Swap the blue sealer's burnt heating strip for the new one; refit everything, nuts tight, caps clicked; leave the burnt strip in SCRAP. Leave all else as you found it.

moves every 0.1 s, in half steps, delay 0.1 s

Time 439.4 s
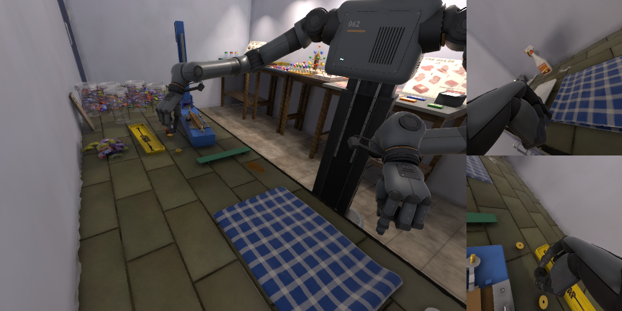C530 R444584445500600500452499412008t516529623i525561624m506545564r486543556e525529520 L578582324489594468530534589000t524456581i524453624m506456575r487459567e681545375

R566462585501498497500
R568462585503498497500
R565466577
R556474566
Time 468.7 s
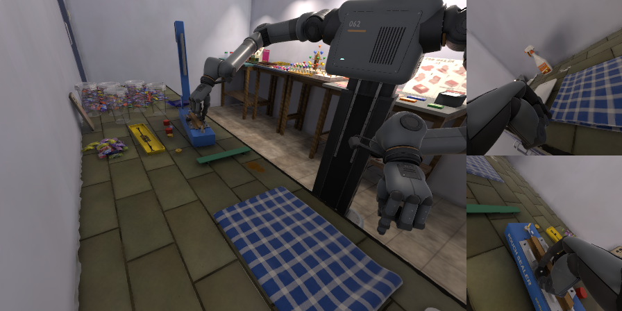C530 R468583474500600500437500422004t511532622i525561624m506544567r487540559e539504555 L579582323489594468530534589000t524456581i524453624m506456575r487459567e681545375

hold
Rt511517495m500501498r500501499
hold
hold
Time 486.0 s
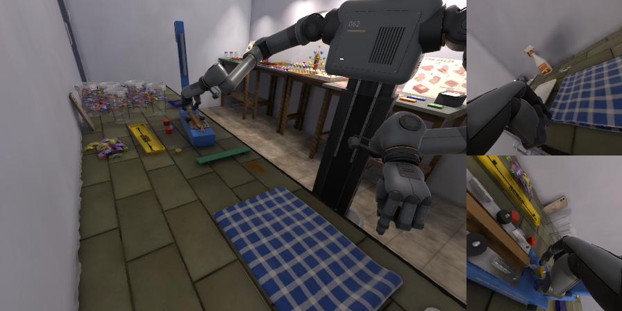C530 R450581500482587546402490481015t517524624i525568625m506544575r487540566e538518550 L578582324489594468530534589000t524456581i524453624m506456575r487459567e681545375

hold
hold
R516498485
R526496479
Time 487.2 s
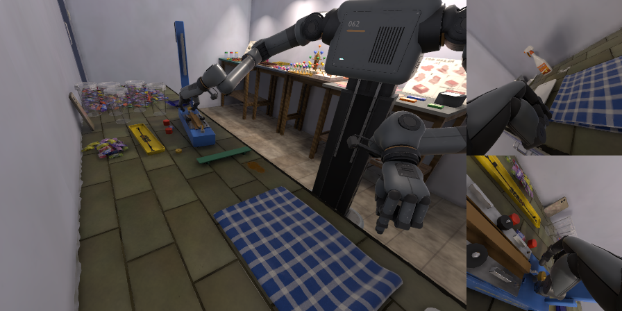C530 R450581495482587547402490481017t516523624i525568625m506544575r487540566e537519548 L578582324489594468531534589000t524456581i524453624m506456575r487459567e681545375

R510500548
R480502573
R463502547
R465502503
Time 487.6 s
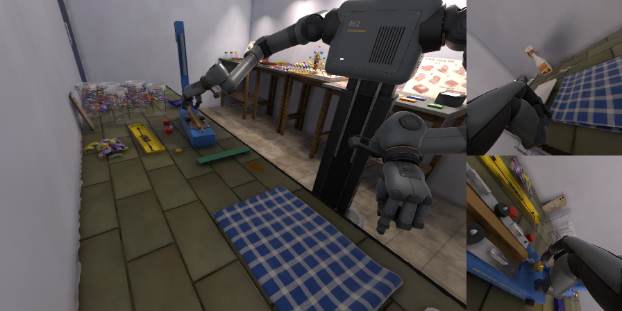C530 R449581505482586547402490481016t517524624i525568625m506544575r487540566e540516552 L578582324489594468530534589000t524456581i524453624m506456575r487459567e681545375

R490498452
R519498430e482522471
R537498453
R537498496
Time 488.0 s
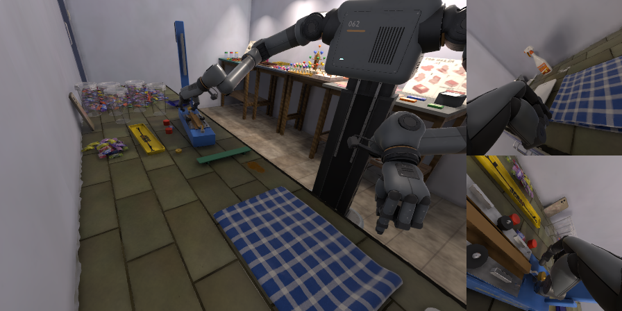C530 R451581495481586547402490481016t516523624i525568625m506544575r487540566e537520548 L578582324489594468530534589000t524456581i524453624m506456575r487459567e681545375

R512502547
R481500570
R463500547
R463502504
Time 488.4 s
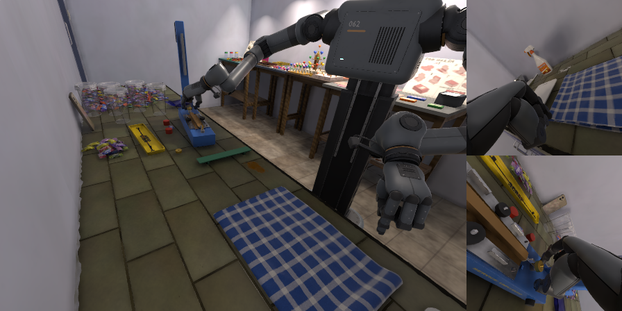C530 R450581504482586547402490481016t517524624i526569625m506544575r487540566e540516552 L578582324489594468530534589000t524456581i524453624m506456575r487459567e681545375

R488498453
R521498429
R539498452e496508491
R536498494t503504499
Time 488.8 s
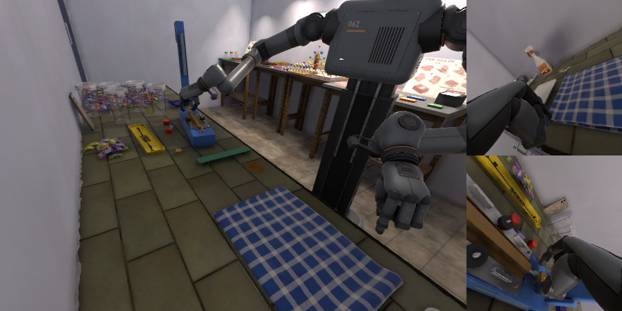C530 R451581494482586547402490481016t516523624i525568625m506544575r487540566e537520548 L578582324489594468530534589000t524456581i524453624m506456575r487459567e681545375

R510502548t501501500
R481502570
R463500547
R463500504
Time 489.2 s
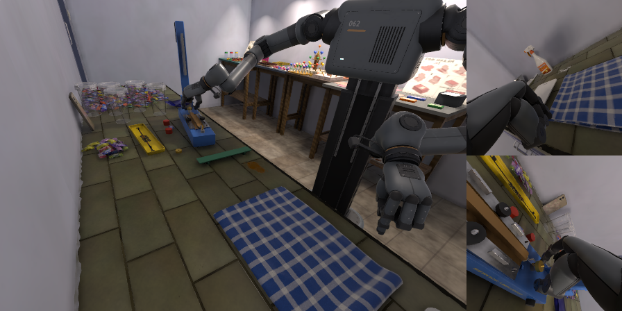C530 R449581504482586547402490481016t517524624i525568625m506544575r487540566e539516552 L578582324489594468530534589000t524456581i524453624m506456575r487459567e681545375

R489498455
R519500430
R538500450
R536498494t502504499e508490514
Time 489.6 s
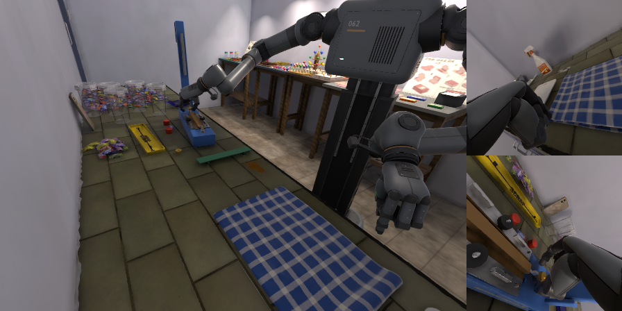C530 R450581495482587547402490481018t516522624i525568625m506544575r487540566e537520548 L578582324489594468531534589000t524456581i524453624m506456575r487459567e681545375

R512500547
R481500572
R463500547
R463500504
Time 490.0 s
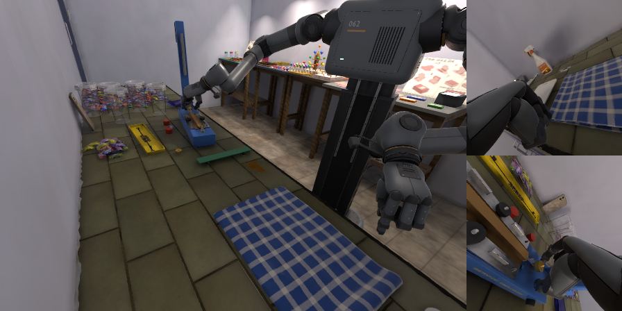C530 R450581504482586547402490481015t517525623i526569625m506544575r487540566e539516552 L578582324489594468530534589000t524456581i524453624m506456575r487459567e681545375

R490500452
R519500430
R538498450
R536496494t503504500
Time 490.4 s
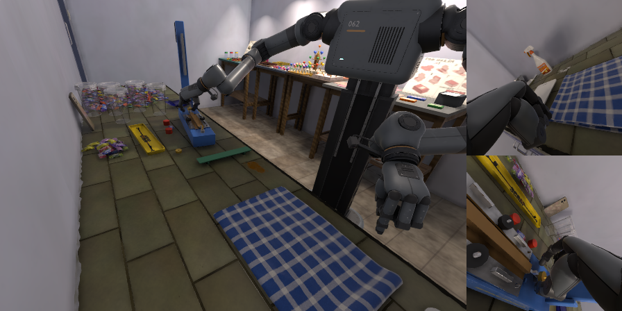C530 R451581495482586547402490481016t516523623i525568625m506544575r487540566e537520547 L578582324489594468531534589000t524456581i524453624m506456575r487459567e681545375

R512502547t501501500e517472532
R481502572e512464530
R463500547
R461500509
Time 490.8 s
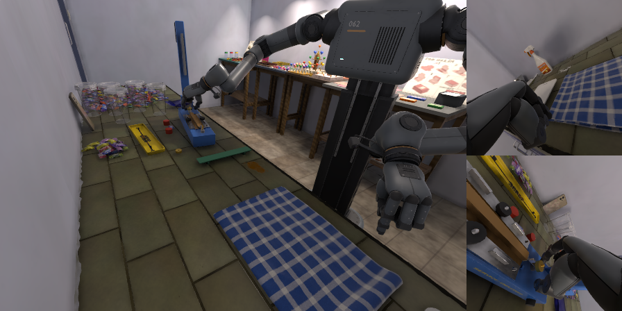C530 R449581504482586547402490481015t517525623i525568625m506544575r487540566e539515552 L578582324489594468530534589000t524456581i524453624m506456575r487459567e681545375

R475500491
hold
hold
hold
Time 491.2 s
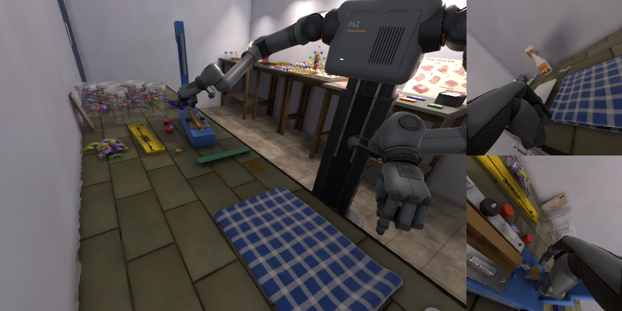C530 R446581503482586547402490481015t517525623i525568625m506544575r487540566e538516550 L578583323489594468530534589000t524456581i524453624m506456575r487459567e681545375

hold
hold
R513500463
R529498432
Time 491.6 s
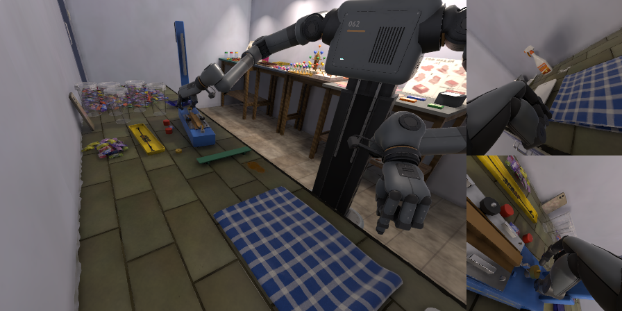C530 R447581501482586547402490481016t516524623i525568625m506544575r487540566e537518549 L578582324489594468531534589000t524456581i524453624m506456575r487459567e681545375

R540498450
R536498492t502504500
R510502546
R481500570e514468529
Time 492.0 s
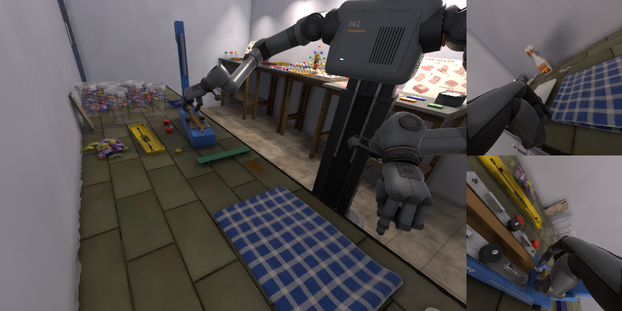C530 R453581496481586547402489481015t517525624i525568625m506544575r487540566e538519549 L578583323489594468530534589000t524456581i524453624m506456575r487459567e681545375

R464500549t500499500e497478508
R463500504t500499500
R488500453
R520498427
